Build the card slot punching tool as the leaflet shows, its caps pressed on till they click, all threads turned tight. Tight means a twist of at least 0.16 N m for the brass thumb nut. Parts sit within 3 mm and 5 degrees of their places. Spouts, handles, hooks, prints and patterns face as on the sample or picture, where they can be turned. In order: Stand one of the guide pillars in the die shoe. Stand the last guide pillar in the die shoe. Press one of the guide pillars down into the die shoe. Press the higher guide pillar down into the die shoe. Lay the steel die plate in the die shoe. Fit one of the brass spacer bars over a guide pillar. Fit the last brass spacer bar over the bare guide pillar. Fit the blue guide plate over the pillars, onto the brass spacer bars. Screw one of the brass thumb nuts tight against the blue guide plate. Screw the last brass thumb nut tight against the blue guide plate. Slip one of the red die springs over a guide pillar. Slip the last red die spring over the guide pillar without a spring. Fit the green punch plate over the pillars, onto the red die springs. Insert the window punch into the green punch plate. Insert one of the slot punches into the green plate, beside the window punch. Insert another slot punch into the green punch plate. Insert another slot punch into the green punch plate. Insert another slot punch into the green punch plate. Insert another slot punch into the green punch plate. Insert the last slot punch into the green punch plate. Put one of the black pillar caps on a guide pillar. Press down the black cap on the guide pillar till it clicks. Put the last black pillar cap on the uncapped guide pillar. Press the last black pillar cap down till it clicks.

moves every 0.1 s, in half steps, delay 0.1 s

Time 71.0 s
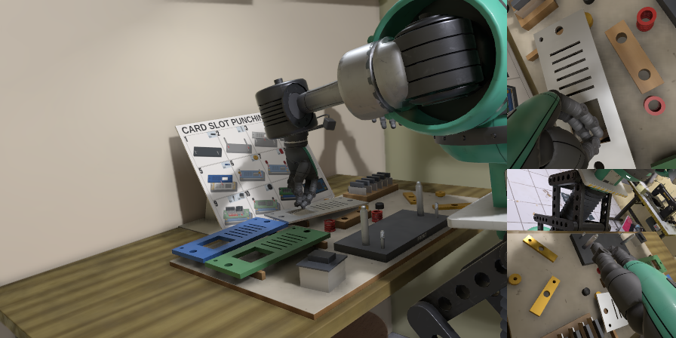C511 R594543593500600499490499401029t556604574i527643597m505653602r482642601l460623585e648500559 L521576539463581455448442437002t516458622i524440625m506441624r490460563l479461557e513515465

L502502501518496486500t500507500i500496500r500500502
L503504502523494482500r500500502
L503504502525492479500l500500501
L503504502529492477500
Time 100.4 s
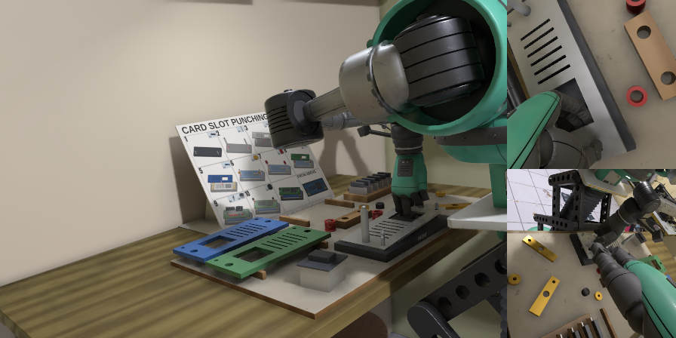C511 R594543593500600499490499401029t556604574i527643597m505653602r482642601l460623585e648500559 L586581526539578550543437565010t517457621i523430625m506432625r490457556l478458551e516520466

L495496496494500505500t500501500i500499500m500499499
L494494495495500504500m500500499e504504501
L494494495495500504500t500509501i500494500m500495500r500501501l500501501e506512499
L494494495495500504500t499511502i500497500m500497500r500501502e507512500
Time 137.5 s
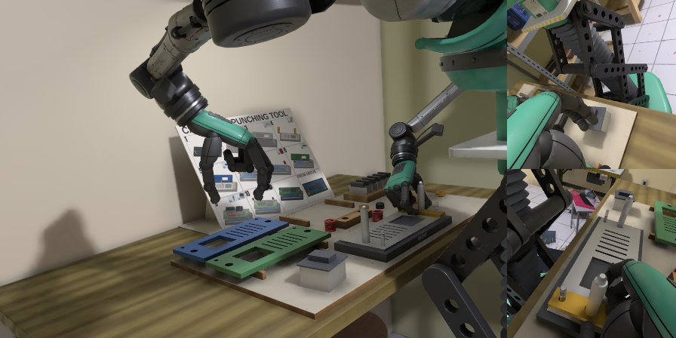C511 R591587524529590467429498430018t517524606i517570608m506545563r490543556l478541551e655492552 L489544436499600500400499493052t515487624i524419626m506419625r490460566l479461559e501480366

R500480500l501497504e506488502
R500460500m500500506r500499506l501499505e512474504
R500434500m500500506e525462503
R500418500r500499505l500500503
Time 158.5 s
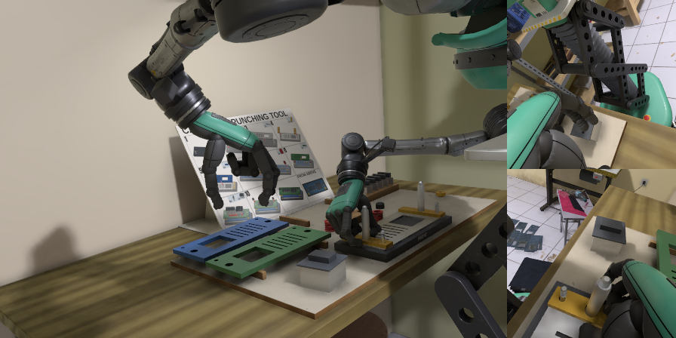C511 R550586484529591471428501430020t518523607i517571608m506544570r490540562l479539556e633539503 L491544427499600500400499493052t515487624i524419626m506419625r490460566l479461559e503479357

R500426500t499501499i500500499m500500503r500500502l500500502
R500418500r500500502
R500434500r500500502l500500502
R500458500m500500501
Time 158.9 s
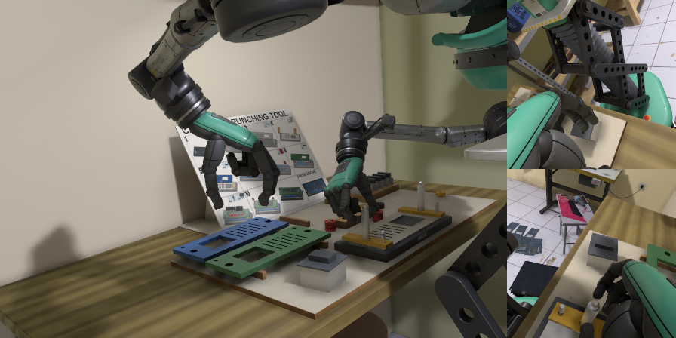C511 R550573484529591471428501430019t517523606i517571607m506544573r490540565l478539558e633538505 L491544427499600500400499492052t515487624i524419626m506419625r490460566l479461559e503479357

R500480500l501500501
hold
hold
hold
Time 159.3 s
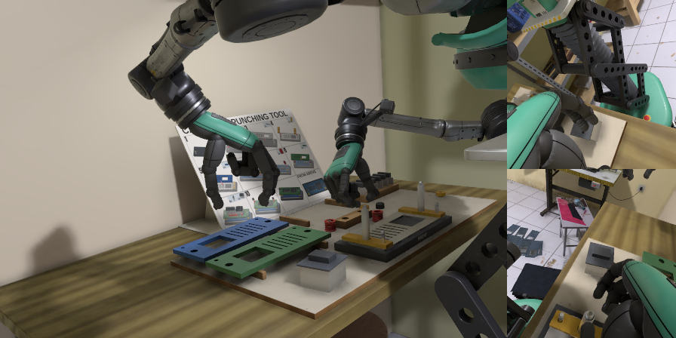C511 R550568484529591471428501430019t517524606i517571607m506544574r490540566l479539559e632538506 L491544427499600500400499493052t515487624i524419626m506419625r490460566l479461559e503479357

L500500500
R500498500e499508502 L500508500e501512498
Re498518503 L501518498e501524498
Re496526505 L501526498e501536498
Re494532508 L500528500e500540500
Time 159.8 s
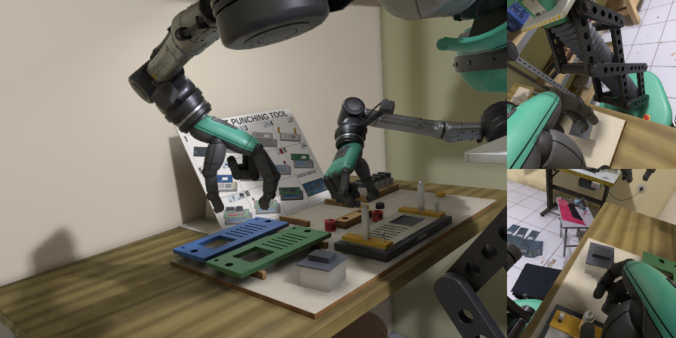C511 R550568484529591471428501430019t517524606i517571607m506544574r490540566l479539559e632541507 L491547427499600500400499492052t515487624i524419626m506419625r490460566l479461559e504484357

Re493536510 L500534500e500542500
Re491538508 L500536500e498542499
Re491534508 L500532500e498538499
R500498500e492530507 L500528500e500532500
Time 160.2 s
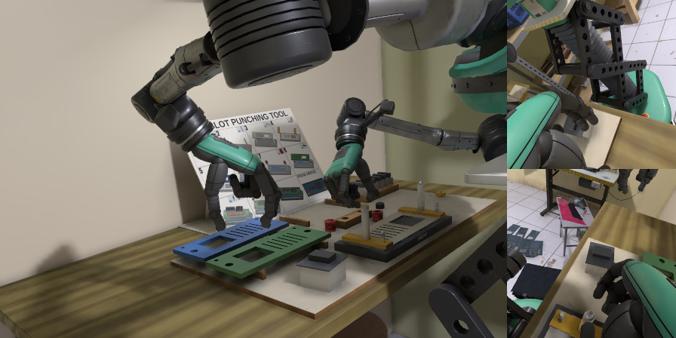C511 R550568484529591471428501430019t517524606i517571607m506544574r490540566l479539559e631547508 L491553427500600500400500493052t515487624i524419626m506419625r490460566l479461559e504491357

R500500500e494522505 L500520500e500526500
Re495514504 L500512500e500518500
hold
hold
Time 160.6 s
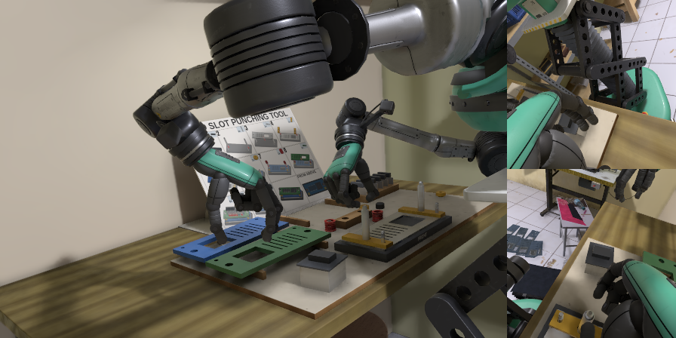C511 R550568484529591471428501430019t517524606i517571607m506544574r490540566l479539559e629552509 L491558427499600501400500492052t515487624i524419626m506419625r490460566l479461559e504496356

hold
hold
R508498516500502500500 L496504515500494500500t500502500i500499500m500499500
R516492535502506501500 L488510533499488502500t500503500i500497500m500497500
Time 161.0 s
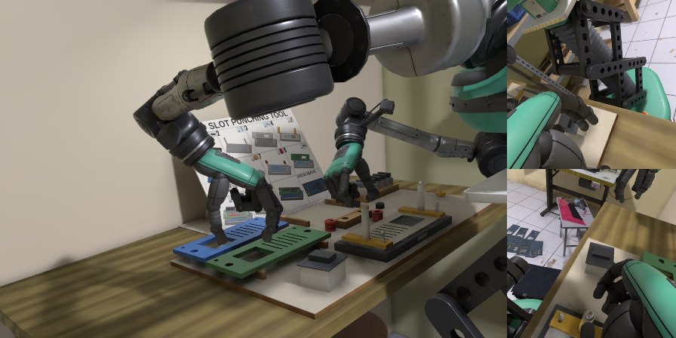C511 R550568484529591471428501430019t517524606i517571607m506544574r490540566l479539559e629552509 L491558427499600501400499492052t515487624i524419626m506419625r490460566l479461559e504496357

R526486559504508505500 L478518556499480504500t500503500
R533482580505510506500 L472522574501472506500
R539478594508512506500 L468526586501466506500
R542478597508514506500 L467528590498464506500
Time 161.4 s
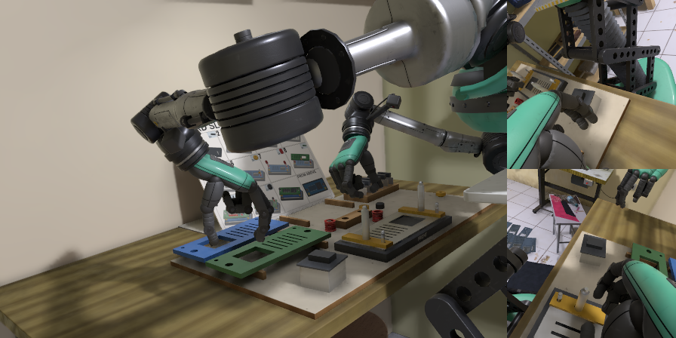C511 R555565495525593472425500434019t517524606i517571607m506544574r490540566l479539559e636550513 L487561437497600500402497478058t515489624i524417626m506417625r490460566l479461559e501505363

R542478597510514507500 L466530592498464506500
R542478597508512506500e552468541 L466528592500464507500
R540478597509512504500e550464543 L464528591500464507500
R541476598509514504500 L463528592497464508500
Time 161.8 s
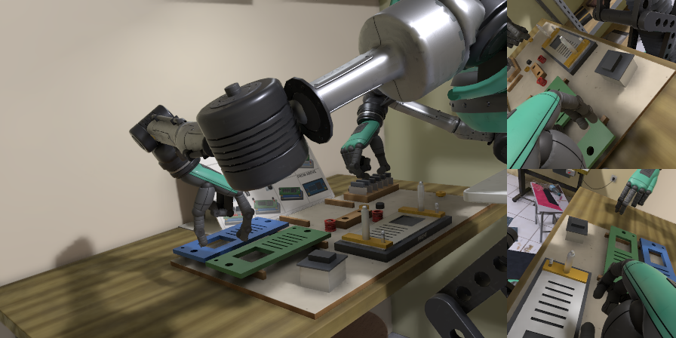C511 R563560516517595476418500442019t517524606i517571607m506544574r490540566l479539559e646546521 L480567457495600497411494454058t515490624i524417626m506417625r490460566l479461559e498516378

R542478597509514504500 L465528594497464508500
R541478596509514504500 L463528592498464506500
R541478596509512504500 L465528586498466506500
R540476597511512506500 L468524579498468506500
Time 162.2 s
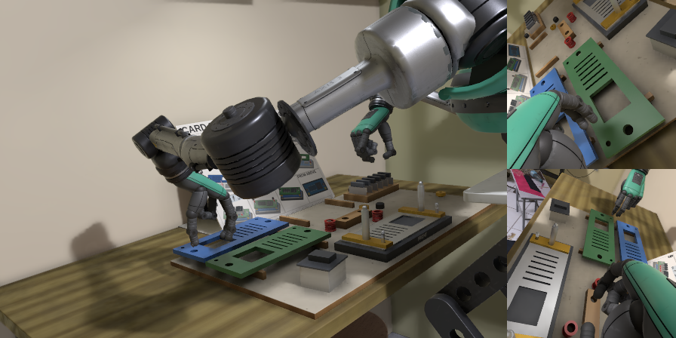C511 R572555537511597481413500451019t517524606i517571607m506544574r490540566l479539559e655540526 L472573476492599492427489433058t515490624i524416626m506417625r490460566l479461559e498521395

R540476597511514506500 L477518560499476504500
R541478596509514504500 L484512541499484504500
R542478597510514503500 L491504518
R542476597512512504500 L496500505
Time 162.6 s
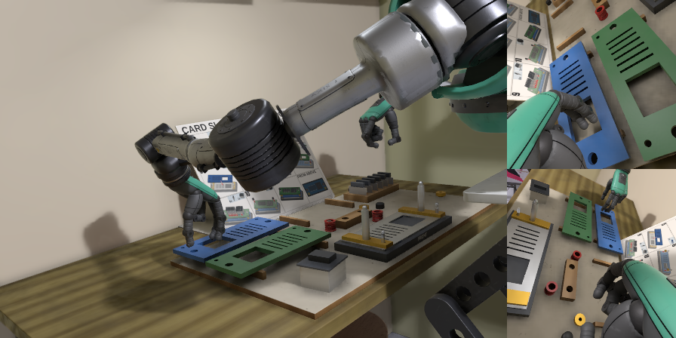C511 R581550560505599487408500461019t517524606i517571607m506544574r490540566l479539559e660532531 L467578490492599489441486421058t515490624i524416626m506417625r490460566l479461559e499522408

R541476596512512504500 L498500499
R539478594510514503500
R537478590512514501500
R535480584512512501500
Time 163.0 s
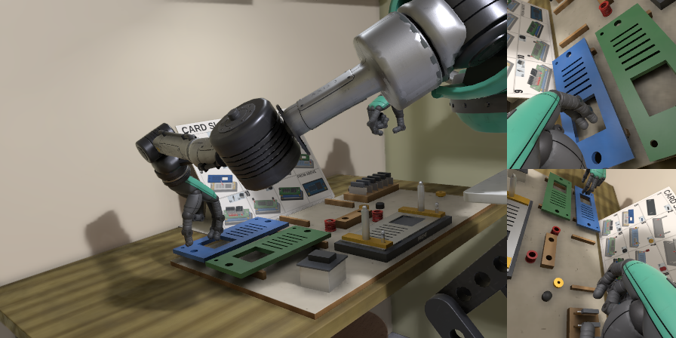C511 R589546578502600493405500469019t517524606i517571607m506544574r490540566l479539559e661528534 L466578490491599489441486421058t515490624i524416626m506417625r490460566l479461559e499522408

R528484563509508502500
R517490540506506502500
R508494519
hold
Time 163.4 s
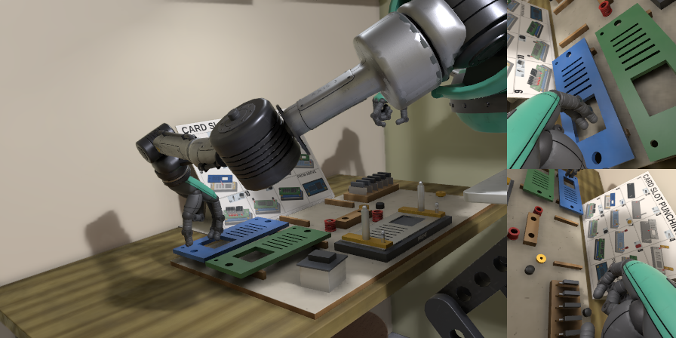C511 R595542593500600499403500476019t517524606i517571607m506544574r490540566l479539559e660523538 L466578490491599489441486421058t515490624i524416626m506417625r490460566l479461559e499522408

hold
hold
L500510500500498500500
L498520499
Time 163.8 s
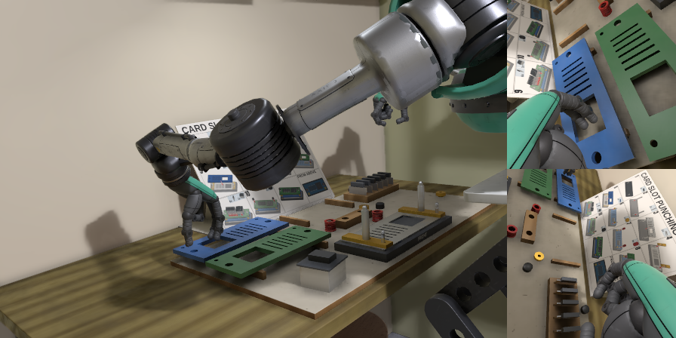C511 R595542593500600500403500476019t517524606i517571607m506544574r490540566l479539559e660523538 L466578490491599489441486421058t515490624i524416626m506417625r490460566l479461559e499522408

L498530499
L499534502
L502532501
R500500500 L500522500t500498500i500502500m500502500
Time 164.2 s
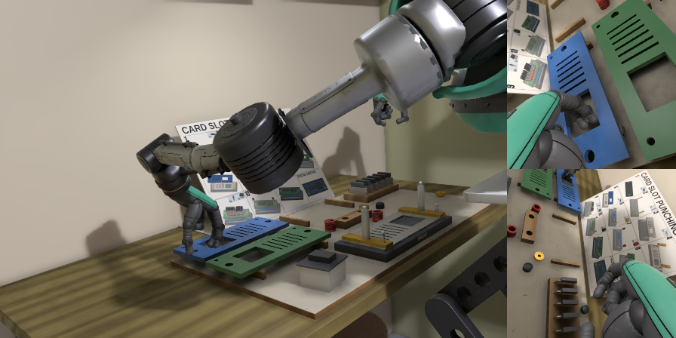C511 R595542593500600500403500476019t517524606i517571607m506544574r490540566l479539559e660523538 L466584490491599489442486420058t515490624i524416626m506417625r490460566l479461559e500524410

L500510500t500495500
L500504500499500502500t500497500
L498500499496500502500t500498500
Lt501493500i500503500m500503500r500500499l500500499
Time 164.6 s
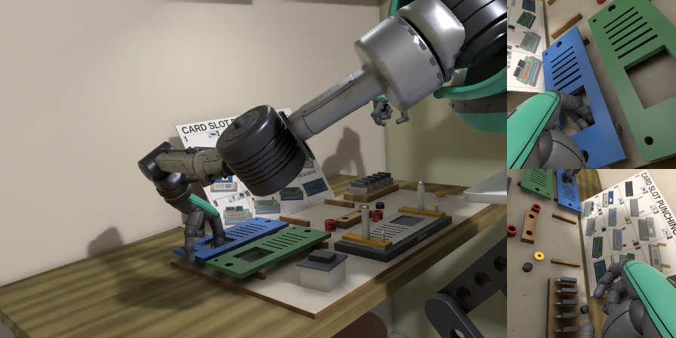C511 R595542593500600500403500476019t517524606i517571607m506544574r490540566l479539559e660523538 L466587490491599489442485420054t515487624i524418626m506418625r490460566l479461559e500524410

L499500502496500502500t501486498i499507499m500507499r500500497l500500497
L502498504495500504500
L505492506490500507500t501487498i499506499m500505499r500500497l501500497
L504484505483500512500t501489498m500505499r500500497l501499498
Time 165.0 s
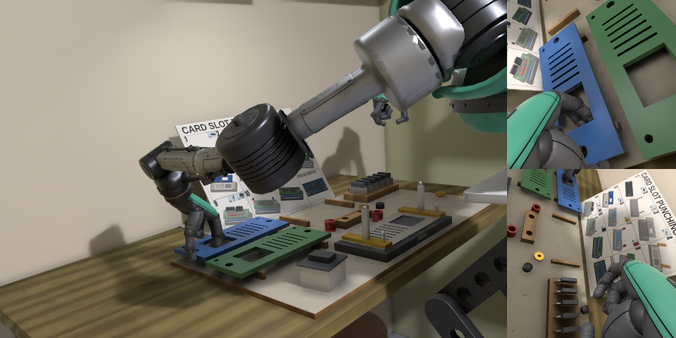C511 R595542593500600500403500476019t517524606i517571607m506544574r490540566l479539559e660523538 L466587490489598485442482421042t515480624i523423625m506423624r490460563l479461557e500524412

L504478505477500518500t501486498i500509499m500508499l501499498e492476517
L502476504476500519500i500510499m500508499r500500497l500500498
L499476502476500519500t500488498i500511499m500507499l500500498
L497482500477500518500t500487497i499512498m500505499r500499497l500500498
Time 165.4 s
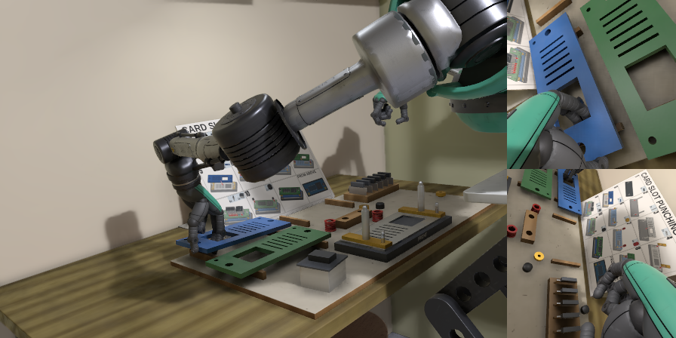C511 R595542593500600500403500476019t517524606i517571607m506544574r490540566l479539559e660523538 L466582490477592469446461426033t516475624i524425625m506429624r490460560l479460554e499519416

L498488499478500516500i499511499l500499498
L500492497478500516500t501492498i499505499m500502500
L500494500478500516500t501498499i500501500m500499500r500501501l500500501
L502492501478500516500t501501500i500499500
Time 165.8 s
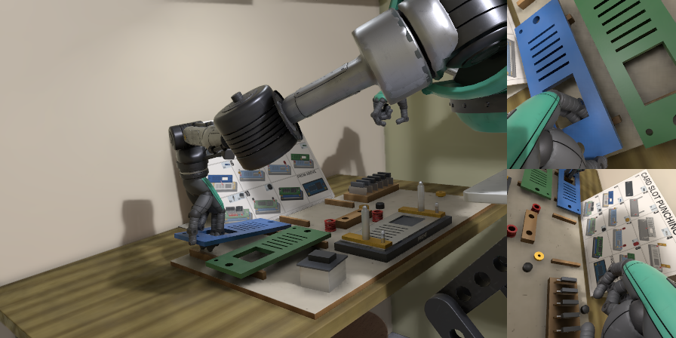C511 R595542593500600500403500476019t517524606i517571607m506544574r490540566l479539559e660523538 L465580490466582454452443433029t515474623i523428625m506432623r490459557l478459552e500517422

L503492502478500516500t500502500i500498500m500497500
L503494502479500514500t500503500i500498500m500497500
L502496501488500509500t500503500i500498500m500497500
Lt500505500i500497500m500496500
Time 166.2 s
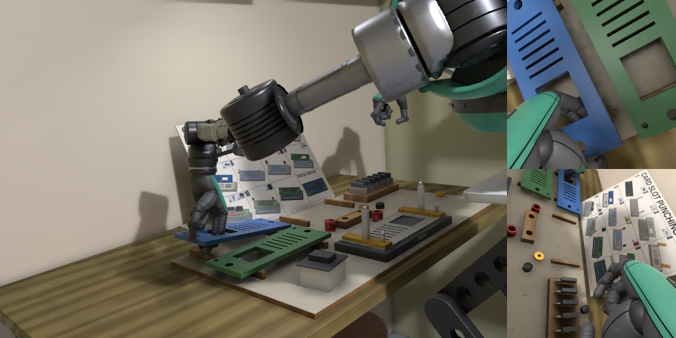C511 R595542593500600500403500476019t517524606i517571607m506544574r490540566l479539559e660523538 L465579489458571443458430442034t515476623i524424625m506429623r490460559l478460553e502516428

hold
Li500499500
hold
hold
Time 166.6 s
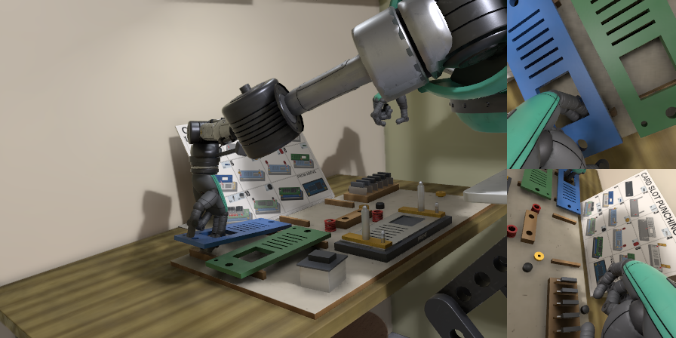C511 R595542593500600500403500476019t517524606i517571607m506544574r490540566l479539559e660523538 L465578489457570442459428443043t515480623i524419625m506425624r490460559l478460553e502515429

L500500500508500493500i500502500
L498502499514500488500i500503500
L500502497514500491500m500500501
L502500501509500494500i500503500
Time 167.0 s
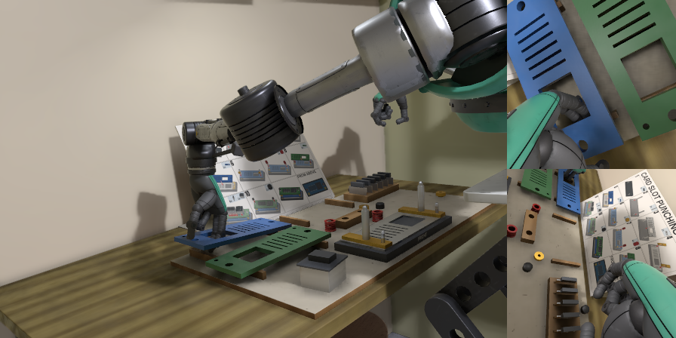C511 R595542593500600500403500476019t517524606i517571607m506544574r490540566l479539559e660523538 L465579490461575447456434439043t515481623i524420625m506425624r490460559l478460553e501516427

L505500504501500498500
L508498506496500502500
L507496508490500507500i500502500
L505496506484500511500m500500499
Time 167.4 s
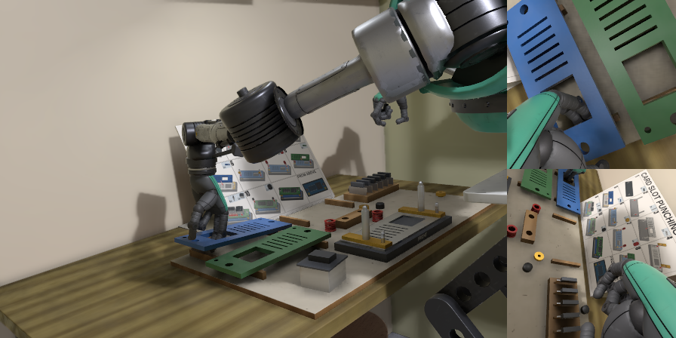C511 R595542593500600500403500476019t517524606i517571607m506544574r490540566l479539559e660523538 L466579491460574446457433440043t515481623i524421625m506425625r490460559l478460553e502516427

hold
L502496501m500501499
L500496500499500502500
hold
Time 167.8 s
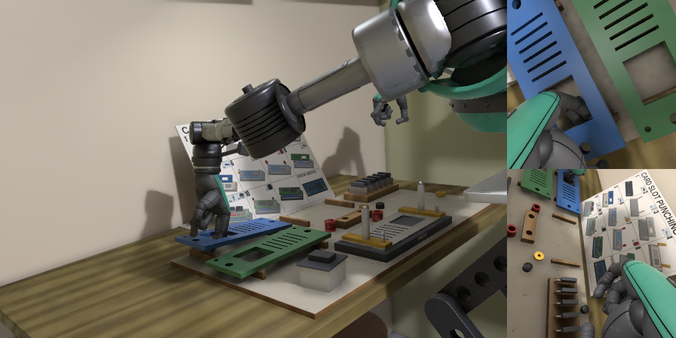C511 R595542593500600500403500476019t517524606i517571607m506544574r490540566l479539559e660523538 L466579491458570442459428443043t515481623i524421625m506424624r490460559l478460553e503516430

Li499502500
Lt500501501i499501500m500498501r500500507l501501506
L503502500t500495500i499503500m500501501r500500506
L503504502t501488499i500507500m500504500r500499502l500500502
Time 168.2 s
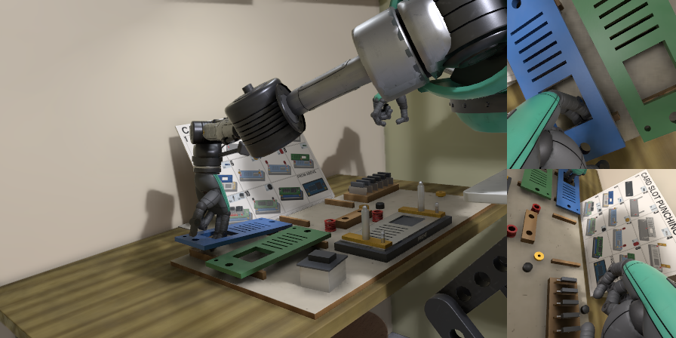C511 R595542593500600500403500476019t517524606i517571607m506544574r490540566l479539559e660523538 L466579491457569442459428444043t515480624i523421625m506423625r490460564l479461558e503516430

L503504502t501482496i500510499m500508498r500500497l500500497
L505502504t501487497r500500497l501500497
L503502502t501491498i499506499m500505499r500500497l501499498
L503504502t500499500i499503499m500501500r500500497l501499498
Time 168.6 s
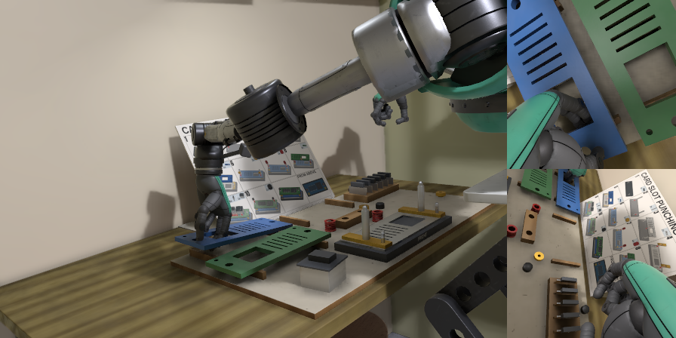C511 R595542593500600500403500476019t517524606i517571607m506544574r490540566l479539559e660523538 L467580492457569442459428444020t516464621i523429625m507430623r490460561l479460556e504516431

L502504504t500499500m499501500l500500498
L504502505t500497499i500503499m499502499r500499497l500500498
L504500505t501490497i500510498m500509498l500500498
L503502502i500510499
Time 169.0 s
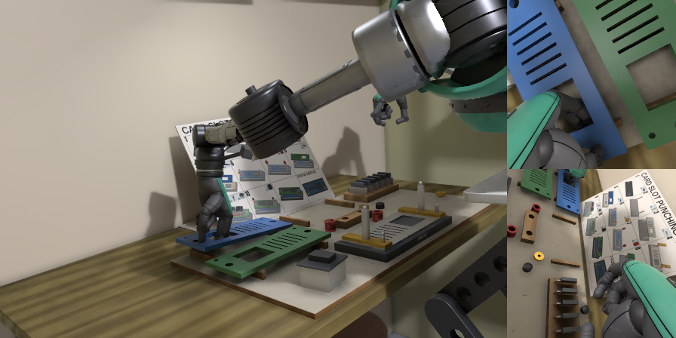C511 R595542593500600500403500476019t517524606i517571607m506544574r490540566l479539559e660523538 L467581493457569442459428444016t516462620i523430624m506431623r491460558l479460553e504516432

L503504502m500508499r499499499l500499499
L503502502t501490497i499509499m499508498l500499499
L503496502504500498500t501489497i499510498m499508498r499499499
L502492501505500496500t501488496m500509497r500499499l500499499
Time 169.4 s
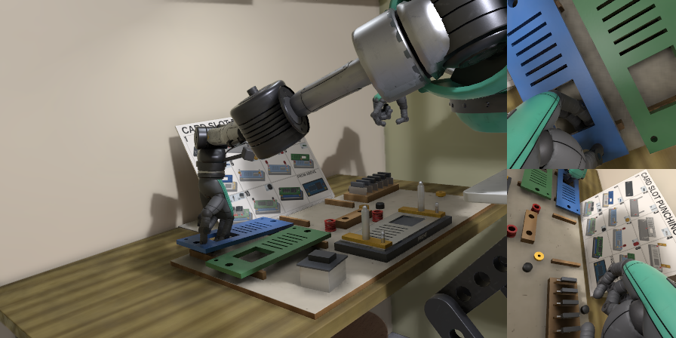C511 R595542593500600500403500476019t517524606i517571607m506544574r490540566l479539559e660523538 L468582493457569442460428444013t516461621i523433625m506434624r490458557l478459552e505516433

L500488500506500495500t501487496r500498499
L498482499509502494500i499510497
L500478497512500491500i499511497m499510496
L498474496513500490500
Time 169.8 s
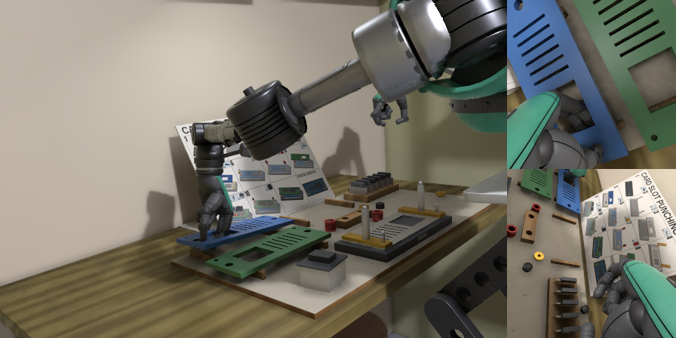C511 R595542594500600500403500476019t517524606i517571607m506544574r490540566l479539559e660523538 L468579493459573445457431441013t516461622i524432625m507433625r490457556l478458551e504516431

L500470497512500491500
L501470498510500493500
L500480500
L500490500
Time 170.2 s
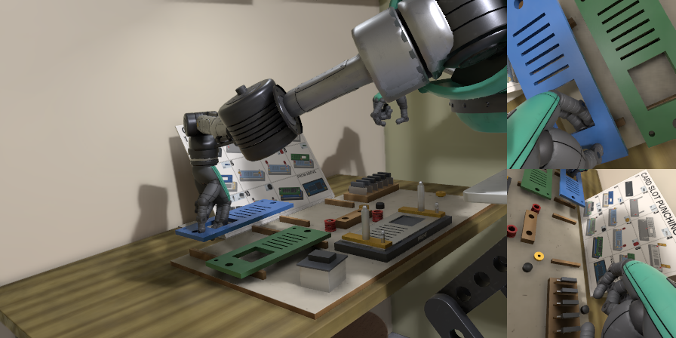C511 R595542593500600500403500476019t517524606i517571607m506544574r490540566l479539559e660523538 L468574493463578450454437437013t516461622i524432625m506433625r490457556l478458551e501515426

hold
L500496500504500498500t503488495i498512497
hold
hold
L503498500504500495500
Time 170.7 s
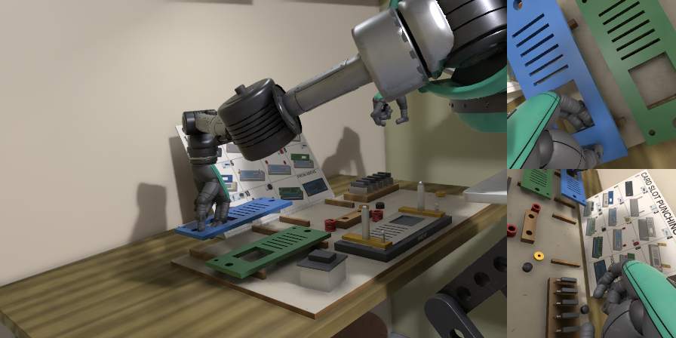C511 R595542593500600500403500476019t517524606i517571607m506544574r490540566l479539559e660523538 L467574493463578450454438437013t516461622i523432625m506434625r490457556l478458551e501515426

hold
L502490501504502498500
L503478502503504500500
L507472508504510498500
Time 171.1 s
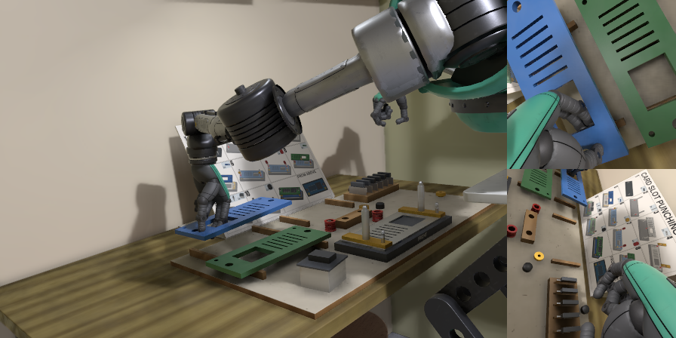C511 R595542593500600500403500476019t517524606i517571607m506544574r490540566l479539559e660523538 L468574493463579451453439436013t516461621i523431625m506433625r490457556l478458551e501515425

L512474511502520497500
L515478516501528498500
L518484519503532500500
L520488520504536498500e497490508
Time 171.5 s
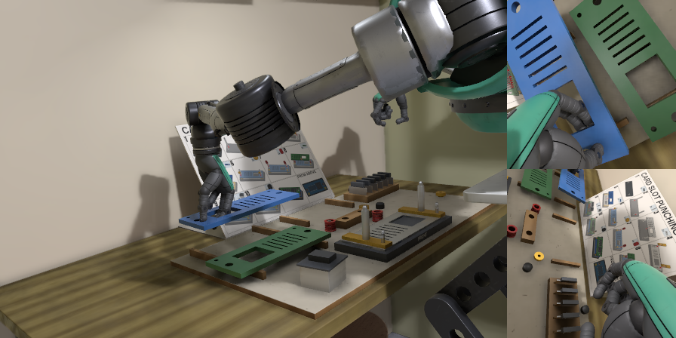C511 R595542593500600500403500476019t517524606i517571607m506544574r490540566l479539559e660523538 L469569495457579456445438443013t516461621i523432625m506434625r490457556l478458551e500514426

L522490521502538497500
L522490521502538497500
L524494521502538497500
L526492522501538498500
